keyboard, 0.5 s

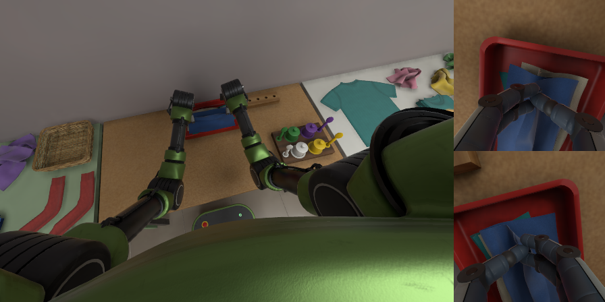R 13 725 561, 0 100 0, 10 0 -100, 0, tips 0 -10 142, 12 -3 145, -12 -6 142. L -189 725 507, 0 100 0, -32 0 95, 0, tips 0 11 142, 12 3 144, -12 0 142. Base. Camera 795, 0 91 42, 100 0 0

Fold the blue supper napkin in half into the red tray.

R> d5 f4 s17 L> d4 f4 s13 k1
